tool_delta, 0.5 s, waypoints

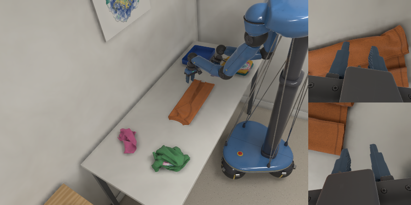R 290 1205 1564, -27 96 2, 15 2 99, 38. L 98 1211 1515, -14 99 4, 85 10 52, 37. Base. Camera 2086, -11 68 73, 99 16 0

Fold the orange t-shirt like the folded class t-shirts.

R502437520494512550500 L538574510507502451500 B500500500
